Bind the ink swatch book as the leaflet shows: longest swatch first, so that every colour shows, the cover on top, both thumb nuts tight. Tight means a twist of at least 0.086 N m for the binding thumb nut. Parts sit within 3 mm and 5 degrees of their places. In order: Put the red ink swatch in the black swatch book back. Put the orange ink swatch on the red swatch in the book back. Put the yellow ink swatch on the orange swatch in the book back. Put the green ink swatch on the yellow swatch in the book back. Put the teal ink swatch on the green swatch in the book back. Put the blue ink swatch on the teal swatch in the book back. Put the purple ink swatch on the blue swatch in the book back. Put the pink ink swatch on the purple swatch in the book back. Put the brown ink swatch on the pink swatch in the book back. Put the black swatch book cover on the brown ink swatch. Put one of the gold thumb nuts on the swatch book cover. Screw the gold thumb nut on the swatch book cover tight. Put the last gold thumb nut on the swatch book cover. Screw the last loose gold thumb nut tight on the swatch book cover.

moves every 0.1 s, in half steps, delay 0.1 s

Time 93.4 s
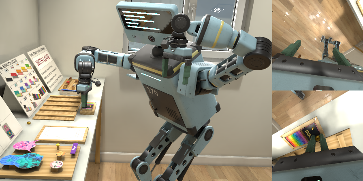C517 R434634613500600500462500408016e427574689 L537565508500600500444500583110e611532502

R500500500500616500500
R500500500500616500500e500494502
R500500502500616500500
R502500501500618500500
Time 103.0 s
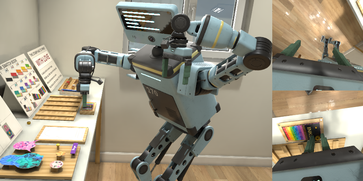C517 R434634613500600500531500405017e427574689 L537565508500600500444500583110e611532502

R500500500
R500500500500508500500
R500500500500546500500
R500500500500588500500
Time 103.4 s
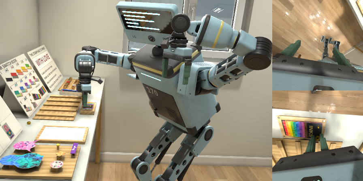C517 R434634612500600500529500404016e427574689 L537565508500600500444500583110e611532502

R500500500500610500500e500498500
R500500500502612500500
R500500500502612500500e499494496
R500500500500614500500
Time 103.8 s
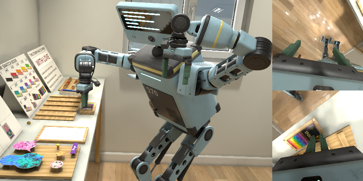C517 R434634612500600500453500412016e427574689 L537565508500600500444500583110e611532502

R500500500500614500500
R500500500500612498500e500496502
R500500500500612498500
R500500500500614500500
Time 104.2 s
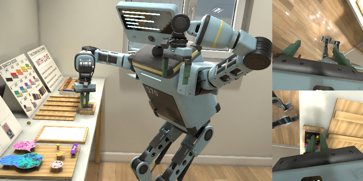C517 R434634612500600500403500477016e427573689 L537565508500600500444500583110e611532502

R500500500500614500500e500498500
R500500500500612500500
R500500500500612500500
R500500500500614498500e500498502
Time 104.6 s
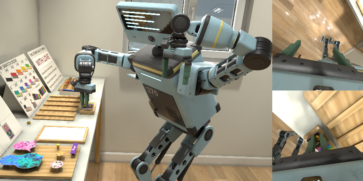C517 R434634612500600500418500557016e427574689 L537565508500600500444500583110e611532502

R500500500500614498500
R500500500500614500500
R502500500500612500500e500494500
R502500500500612500500
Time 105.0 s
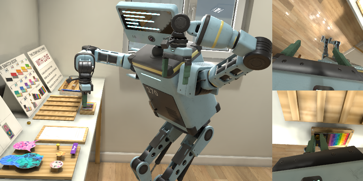C517 R434634613500600500488500599016e427573689 L537565508500600500444500583110e611532502

R500500500500614498500
R500500500500614498500e500496500
R500500500500612500500
R500500500500604500500
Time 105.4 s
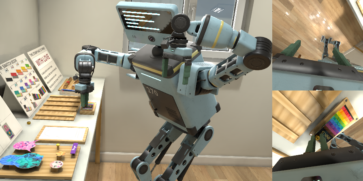C517 R434634613500600500566500575016e427572689 L537565508500600500444500583110e611532502

R500500500500566500500
R500500500500524500500
hold
hold
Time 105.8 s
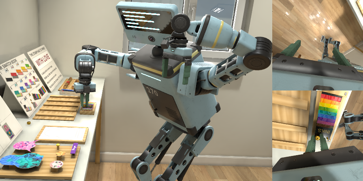C517 R434634613500600500590500544016e427572689 L537565508500600500444500583110e611532502

R500500500500454500515
R500500500500408500505e500498500
R500500500500388500500
R500500500500386500500
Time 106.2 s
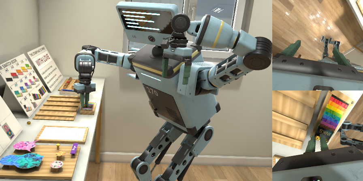C517 R434634613500600500563500578016e427572689 L537565508500600499444500583110e611532502

R500500500500386500500e500500498
R500500500498388500500
R500500500498388500500
R500500500500388500500e500500498
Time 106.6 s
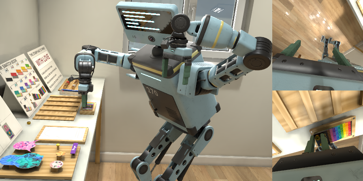C517 R434634613500600500484500599021e427573689 L537565508500600500444500583110e611532502

R500500500500386502500
R500500500500386502500
R500500500500388500500e500502498
R500500500500388500500
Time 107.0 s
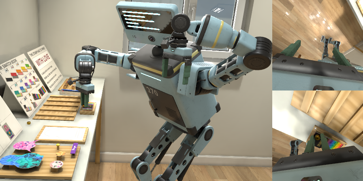C517 R434634613500600500416499554021e427573689 L537565508500600500444500583110e611532502

R500500500498388500500e501500504
R500500500500388500500
R500500500500388500500
R500500500500386500500e500498500
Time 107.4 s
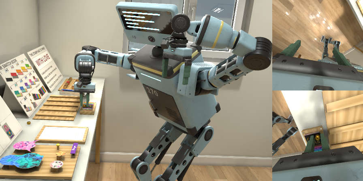C517 R434634613500600500404500474021e427574689 L537565508500600500444500583110e611532502

R500500500500386500500
R500500500500386500500
R500500500500388500500e500498500
R500500500498388500500
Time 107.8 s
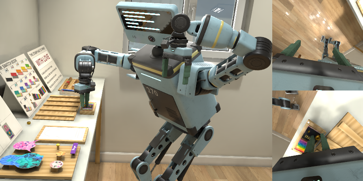C517 R434634613500600500455500411021e427574689 L537565508500600500444500583110e611532502

R500500500498386500500
R500502500500394500488
R500500500500434500500
R500500500500476500500
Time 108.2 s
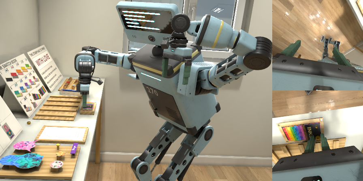C517 R434634612500600500531500405017e427575689 L537565508500600500444500583110e611532502

hold
R500500500500508500500
R500500500500546500500e500494500
R500500500500588500500
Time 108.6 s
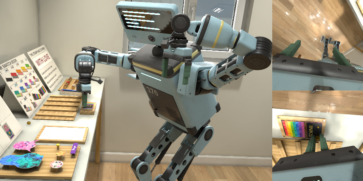C517 R434634613500600500529500404016e427575689 L537565508500600500444500583110e611532502

R500500500502608500500
R500500500502614500500e499496496
R500500500500614500500
R500500500500612500500e500494502
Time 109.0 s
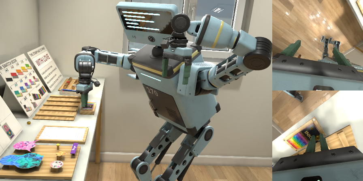C517 R434634613500600500452500412016e427574689 L537565508500600499444500583110e611532502

R500500500500614498500
R500500500500612500500
R500500500500612500500e500496500
R500500500500612500500
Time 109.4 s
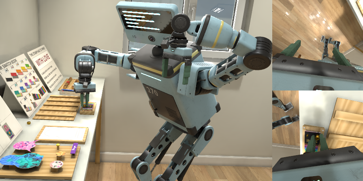C517 R434634613500600500403500477016e427574689 L537565508500600500444500583110e611532502

R500500500500614498500
R500500500500614500500e500498500
R500500500500614500500
R502500500500612500500
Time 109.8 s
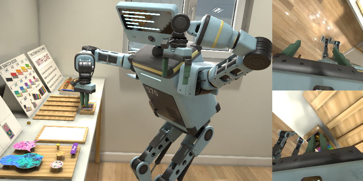C517 R434634613499600500418500557016e427573689 L537565508500600499444500583110e611532502

R500500500500612498500e500494502
R500500500500612498500
R500500500500614500500
R500500500500614500500
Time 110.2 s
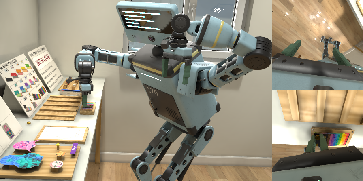C517 R434634613500600500487500599016e427573689 L537565508500600500444500583110e611532502

R500500500500614500500e500494500
R500500500500614498500
R500500500500614498500
R500500500500606500500
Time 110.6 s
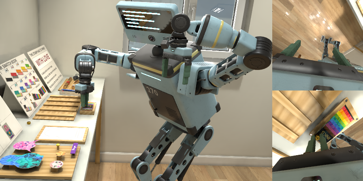C517 R434634612500600500566500575016e427573689 L537565508500600500444500583110e611532502

R500500500500566500500e500494498
R500500500500524500500
hold
hold
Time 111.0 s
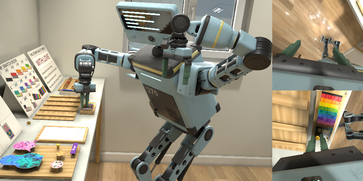C517 R434634612499600500590501544016e427572689 L537565508500600500444500583110e611532502

R500500500500454500515
R500500500500406500506
R500500500500388500500e500502500
R500500500500388500500
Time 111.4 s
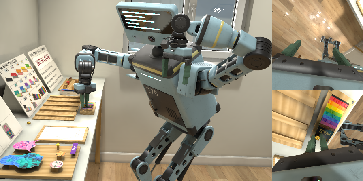C517 R434634613500600500563500578016e427573689 L537565508500600500444500583110e611532502

R500500500500386500500
R500500500500386500500e500498498
R500500500500388502500
R500500500499388502500
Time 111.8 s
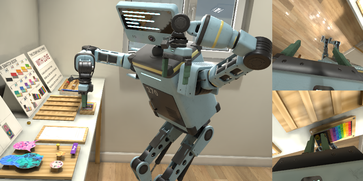C517 R434634613500600500484500599022e427573689 L537565508500600500444500583110e611532502

R500500500500388500500
R500500500500386500500e500496500
R502500500500386500500
R500500500500388500500
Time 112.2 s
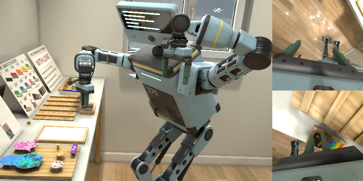C517 R434634612500600500416500554022e427573689 L537565508500600499444500583110e611532502

R500500500500386500500
R500500500498386500500e501498504
R500500500498388500500
R500500500500388500500
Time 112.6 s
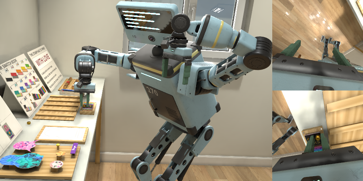C517 R434634612500600499404500473022e427573689 L537565508500600500444500583110e611532502

R500500500500388500500
R500500500500386500500e500500498
R500500500500388502500
R500500500500388502500
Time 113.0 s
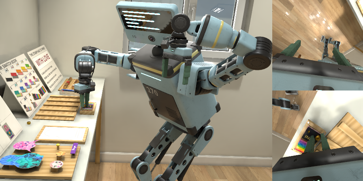C517 R434634613500600500455500410022e427574689 L537565508500600500444500583110e611532502

R500500500500386500500e500498500
R500500500500394500487
R500500500500434500500
R500500500500476500500
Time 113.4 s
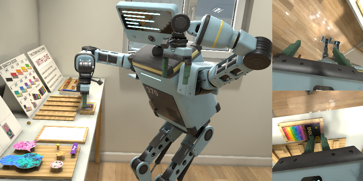C517 R434634612500600500531500405016e427574689 L537565508500600499444500583110e611532502

hold
R500500500500508500500
R500500500500548500493
R500500500500588500500e500496500
